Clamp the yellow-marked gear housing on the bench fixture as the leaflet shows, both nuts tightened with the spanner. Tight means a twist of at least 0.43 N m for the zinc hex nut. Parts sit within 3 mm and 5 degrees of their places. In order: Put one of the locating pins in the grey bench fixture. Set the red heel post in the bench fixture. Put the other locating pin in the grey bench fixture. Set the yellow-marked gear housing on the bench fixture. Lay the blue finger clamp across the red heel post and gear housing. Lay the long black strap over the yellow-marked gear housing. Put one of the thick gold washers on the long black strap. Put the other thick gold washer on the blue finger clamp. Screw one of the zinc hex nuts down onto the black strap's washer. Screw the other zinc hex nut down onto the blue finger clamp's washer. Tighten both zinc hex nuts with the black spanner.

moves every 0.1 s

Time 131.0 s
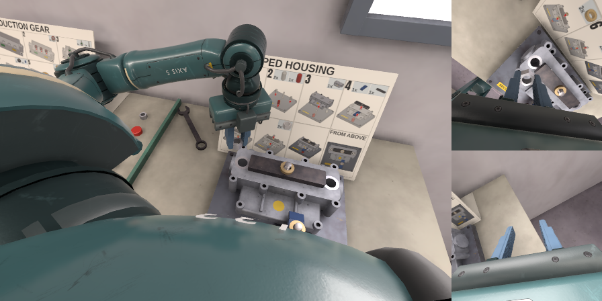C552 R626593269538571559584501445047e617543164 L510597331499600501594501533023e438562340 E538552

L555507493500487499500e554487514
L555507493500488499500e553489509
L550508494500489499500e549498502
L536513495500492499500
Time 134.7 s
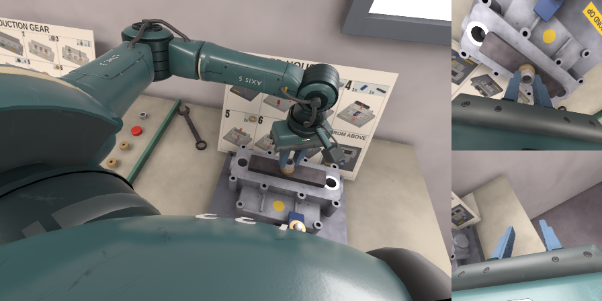C552 R626593269538571560584501445047e617543164 L539610326501600500400501494023e466551345 E538552

L500502497499557500500
L500502497499557501500
L499502497499557501500
L499502497499556500500e501493501
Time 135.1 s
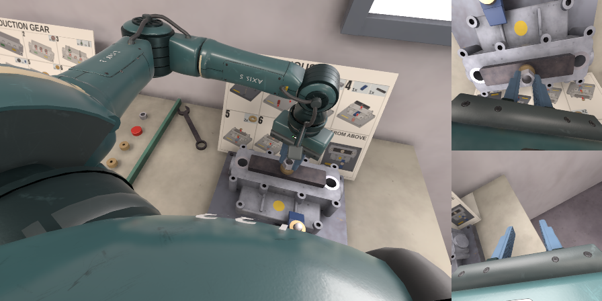C552 R626593269538571560584501445047e617543164 L539610326501600500427500568023e467549346 E538552

L499502497499556500500
L499502497500556501500
L499502497500552501500
L498502498499535500500
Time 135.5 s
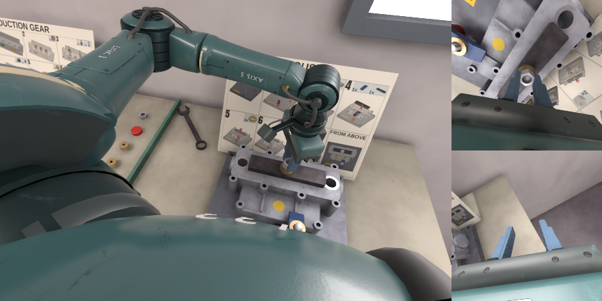C552 R626593269538571560584501445047e617543164 L539610326501600501494500600023e467547346 E538552

hold
hold
hold
L498502498500501501512
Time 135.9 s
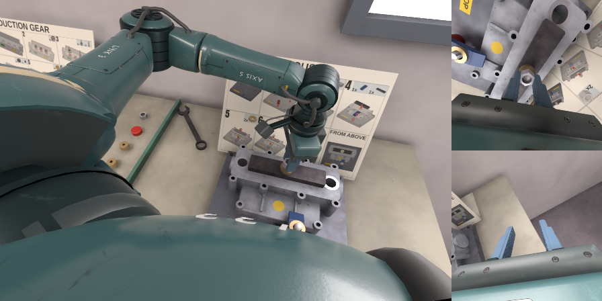C552 R626593269538571560584501445047e617543164 L539610326501600500499500600024e467546346 E538552

hold
hold
hold
L501500500500488500500
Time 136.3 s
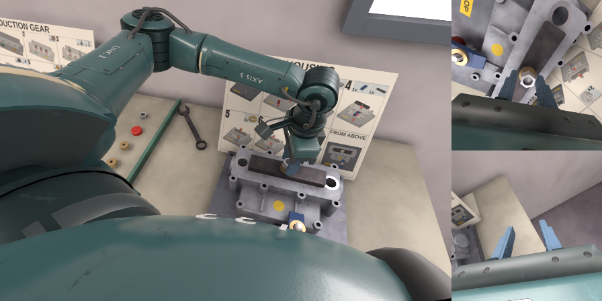C552 R626593269538571560584501445047e617543164 L539610326500600500498500600035e467547346 E538552

L501500500500466500500
L500500500500450500500
L500500500500446500500
L500499500500445500500
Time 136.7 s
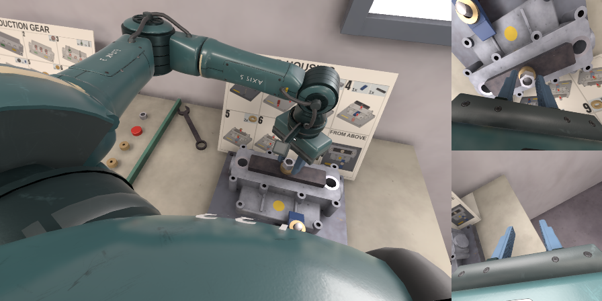C552 R626593269538571560584501445047e617543164 L539610326500600500434500575035e467548346 E538552

L500500500500444500500
L500500500500444500500
L500500500500446500500e498502500
L500500500500446500500
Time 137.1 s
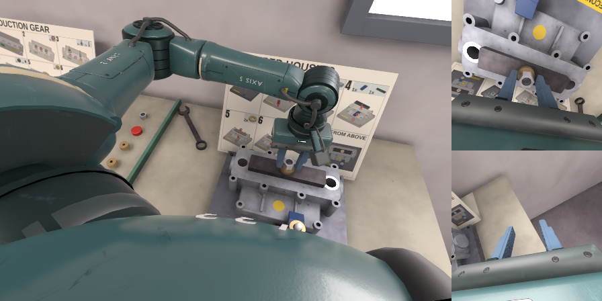C552 R626593269538571560584501445047e617543164 L539610326500600500400500504035e467550346 E538552

L500500500500445500500
L500500500500444500500
L500500500500445500500
L500500500500445500500
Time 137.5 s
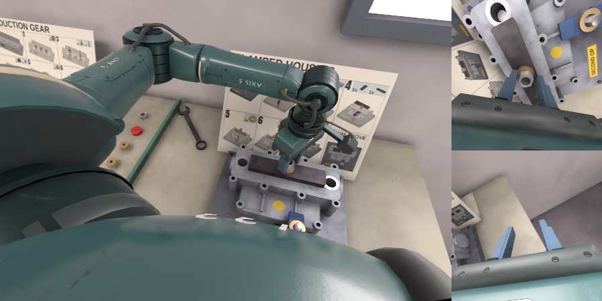C552 R626593269538571560584501445047e617543164 L539610326501600500428500431035e466553345 E538552

L500500500500445501500
L500500500500445501500
L500500500501445500500
L500500500501445500500e499504499
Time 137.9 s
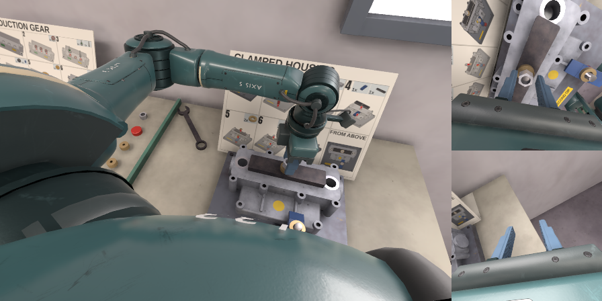C552 R626593269538571560584501445047e617543164 L539610326500600500500500400035e466555345 E538552

L500500500500445500500
L500500500500445500500
L500501500500445500500
L500500500500444500500
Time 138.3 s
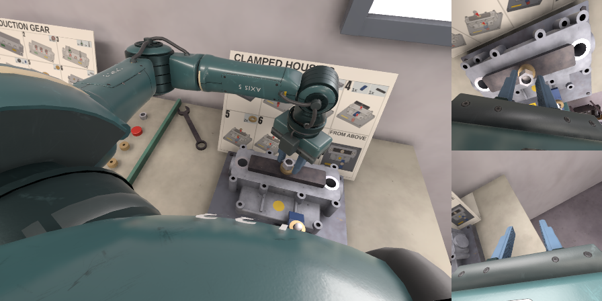C552 R626593269538571560584501445047e617543164 L539610326500600500572500431035e466558344 E538552

L500500500500445500500
L501500500500445500500
L500500500500445501500e500504499
L500500500500445501500
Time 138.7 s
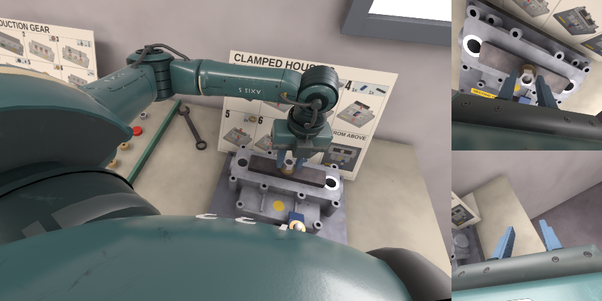C552 R626593269538571560584501445047e617543164 L539610326500600500600500505035e466561343 E538552

L500500500500445500500
L500500499500458500500
L500500500500478500500
hold
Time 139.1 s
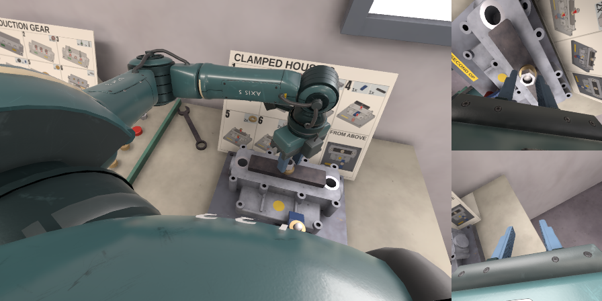C552 R626593269538571560584501445047e617543164 L539610326501600500586500551035e466563342 E538552

hold
hold
L500500501501500501465
L500500502
hold
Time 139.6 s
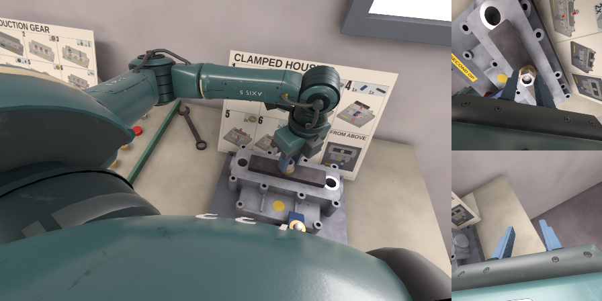C552 R626593269538571560584501445047e617543164 L539610326500600500586500551030e466563342 E538552

L499500501500504500500
L500500501500522500500
L500500501499542500500
L500500501499553500500
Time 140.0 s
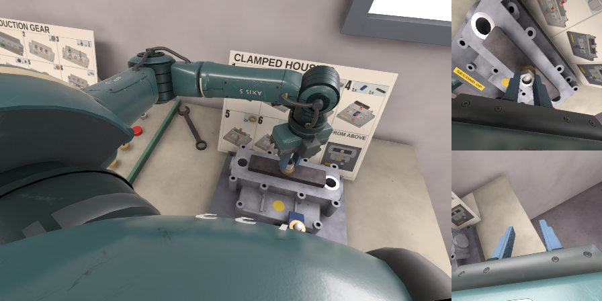C552 R626593269538571560584501445047e617543164 L539610326500600500597500523023e466562343 E538552

L500500501500556500500
L500500501500555500500
L500500501500555500500
R500500500 L500500501500555500500
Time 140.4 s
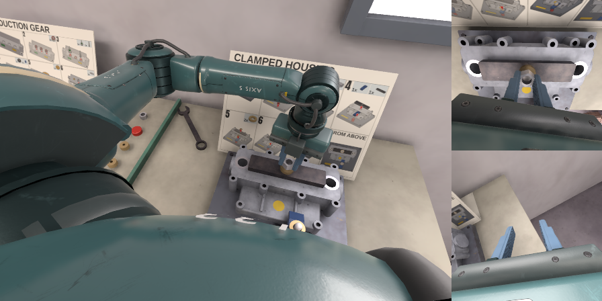C552 R626593269538571560584501445047e617543164 L539610326500600500584500445023e466559344 E538552

L500500501499555500500
L500500500499556501500
L500500500500555501500
L500500500500556500500
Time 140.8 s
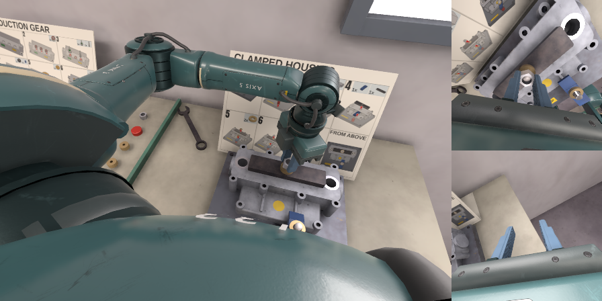C552 R626593269538571560584501445047e617543164 L539610326500600501518501402023e466556344 E538552

L500500500499555500500
L500500500499555500500
L500500500499555500500
L500500500499556501500
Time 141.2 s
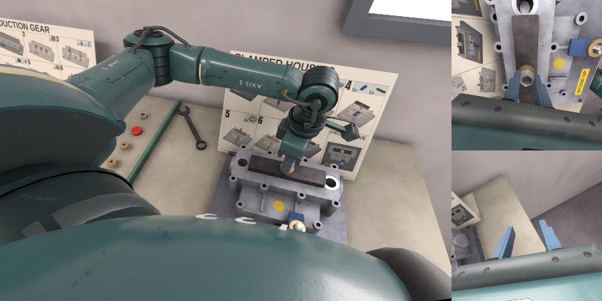C552 R626593269538571560584501445047e617543164 L539610326500600501441501419023e466553345 E538552

L500500500499555501500
L500500500499555501500
L500500499499555501500
L500500499499556501500
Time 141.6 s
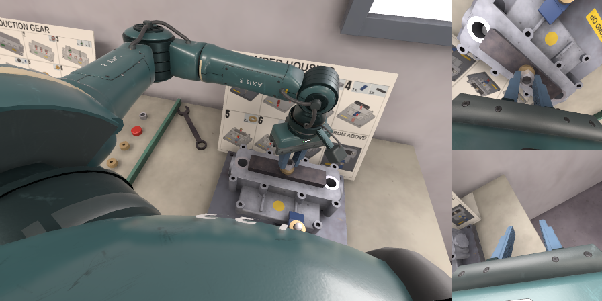C552 R626593269538571560584501445047e617543164 L539610326500600501401500486023e467551345 E538552

L499499499499555501500
L499499499499555501500
L499499499499555501500
L499499499499555501500
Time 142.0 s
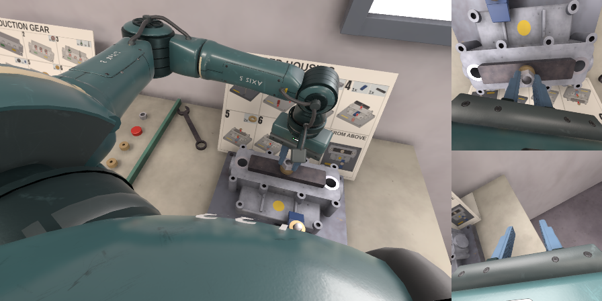C552 R626593269538571560584501445047e617543163 L539610326501600501421500562023e467549346 E538552

L499499500499555501500
L499499500499555501500e502492501
L499499500500551501500
L499499500500533501500
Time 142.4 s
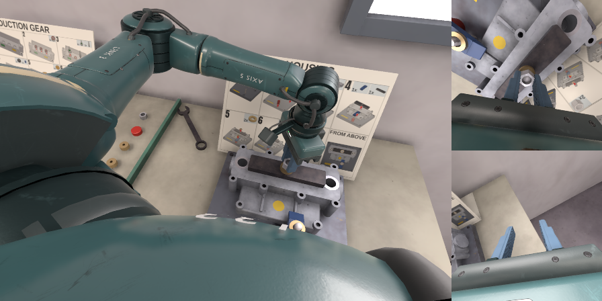C552 R626593269538571560584501445047e617543164 L539611326500600500488500599023e467547346 E538552

L499499500500513501500
hold
hold
L499499500500500501512
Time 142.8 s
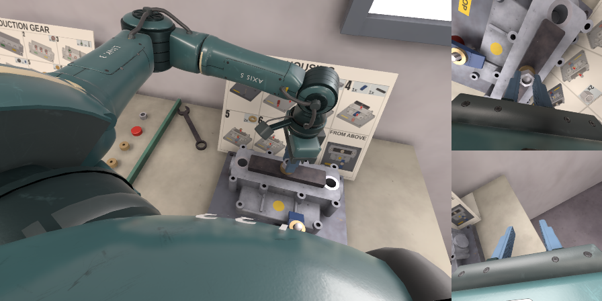C552 R626593269538571560584501445047e617543164 L539611326500600500500500600023e467547346 E538552

hold
hold
hold
L500500500500496500500
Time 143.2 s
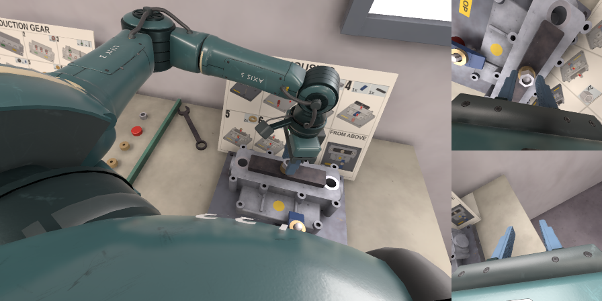C552 R626593269538571560584501445047e617543164 L539610326500600500500500600035e467546346 E538552

L500500500500477500500
L500500500500457500500
L500500500501447500500
L500500500501446500500
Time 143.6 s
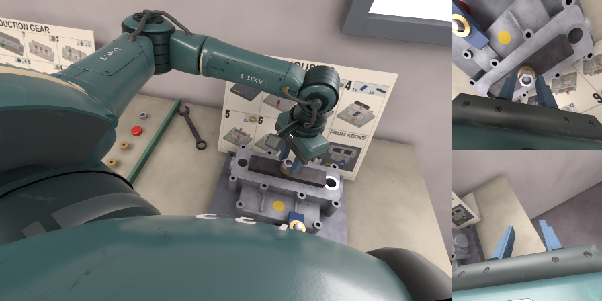C552 R626593269538571560584501445047e617543164 L539610326500600500450499587035e467548346 E538552

L500500500500445500500
L500500500500444500500
L500500500501445500500
L500500500501445500500e499502500
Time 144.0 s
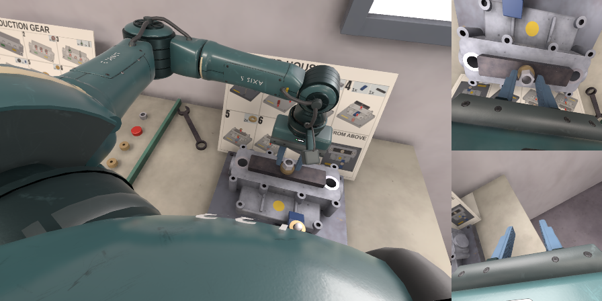C552 R626593269538571560584501445047e617543164 L539610326500600500403499523035e467550346 E538552

L500500500500446500500
L500500500500445500500
L500501500501445500500
L500500500501445500500
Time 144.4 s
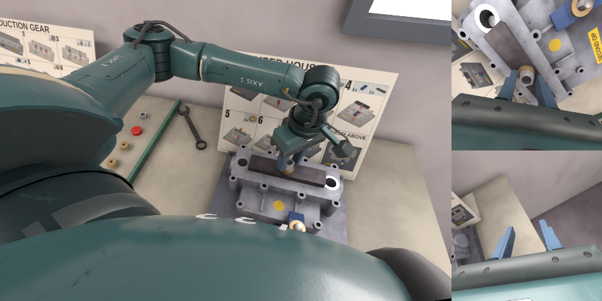C552 R626593269538571560584501445047e617543164 L539610326499600500411499455035e467552345 E538552

L500500500501445500500
L500500500501445500500
L500500500501445499500
L500500500500445499500
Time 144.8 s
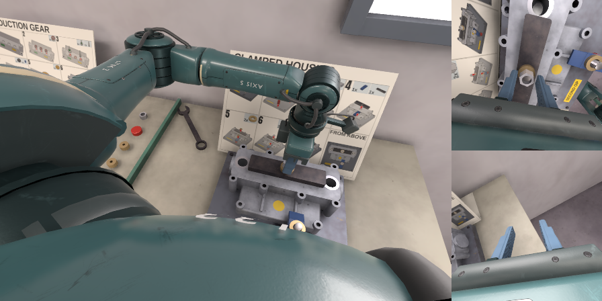C552 R626593269538571560584501445047e617543164 L539610326500600501480501402035e466555345 E538552

L500500500500445500500e499504499
L500500500500445500500
L500500500501445500500
L500500500501445500500
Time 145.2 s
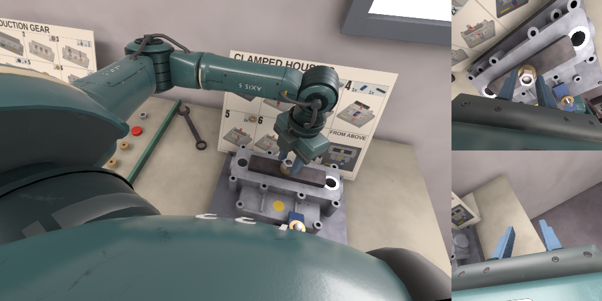C552 R626593269538571560584501445047e617543164 L539610326500600500556500417035e466557344 E538552

L501500500500444500500
L500500500500445500500
L500500500501445500500
L500500500501445500500e500506498
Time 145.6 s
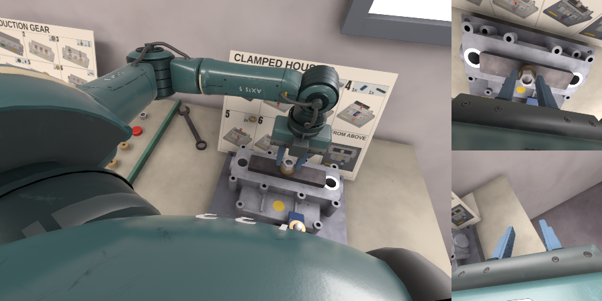C552 R626593269538571560584501445047e617543164 L539610326500600501599500484035e466561343 E538552

L500500500500445500500
L500500500500449500500
L500500500500467500500
L500500500500487500500
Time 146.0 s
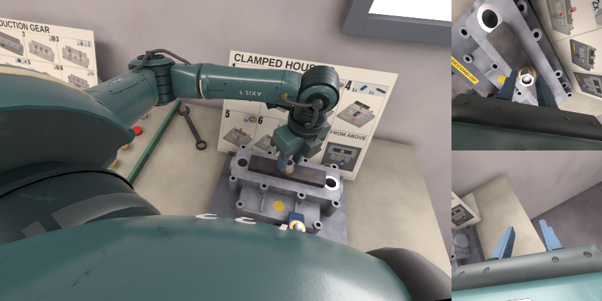C552 R626593269538571560584501445047e617543164 L539610326500600500587500549035e466563342 E538552

hold
hold
L500501500500501500465
hold
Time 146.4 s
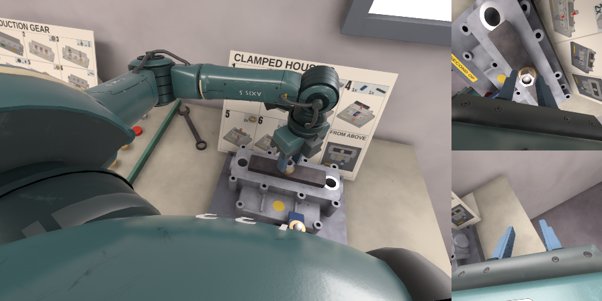C552 R626593269538571560584501445047e617543164 L539610326500600500586500551034e466563342 E538552

L500501500500501500500
L500501500500505500500
L500501500500523500500
L500501500500542500500
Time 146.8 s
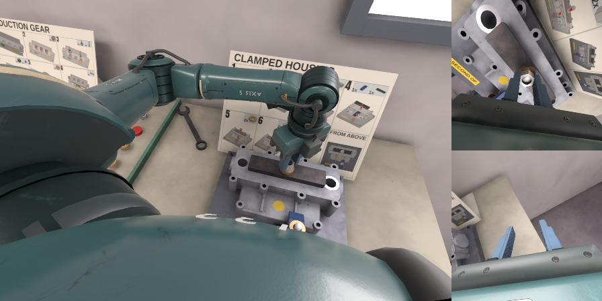C552 R626593269538571560584501445047e617543164 L539611326500600500592500538023e466563342 E538552

L500501500499553500500
L500501500499555500500
L500500500500555500500
L500500500500555500500
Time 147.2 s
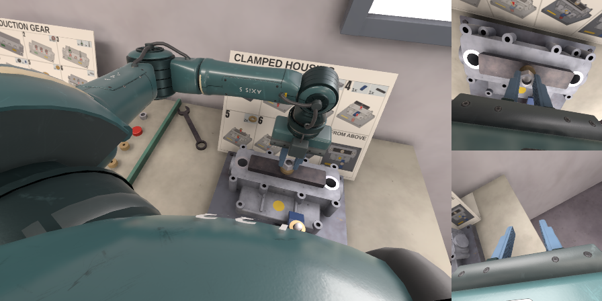C552 R626593269538571560584501445047e617543164 L539611326500600500593500462023e466560343 E538552

L500500500499556500500
L500500500499554500500
L500500500499555500500
L500500500499555500500
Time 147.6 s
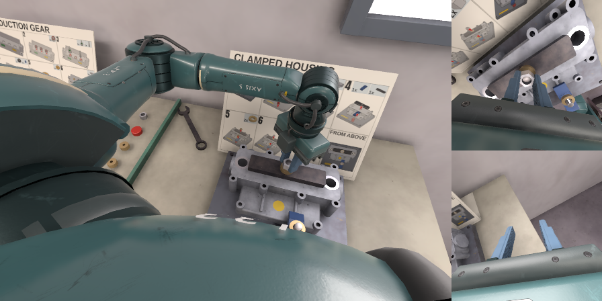C552 R626593269538571560584501445047e617543164 L539611326500600500536500407023e466557344 E538552

L500500500499555500500
L500500500500555500500
L500500500500555500500
L500500500499555501500
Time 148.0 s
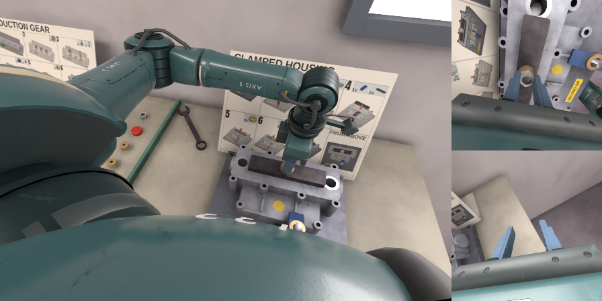C552 R626593269538571560584501445047e617543164 L539611326500600500458501409023e466554345 E538552

L500500500499555501500
L500500500499555500500e501491502
L500500500499555500500
L500500500499554500500
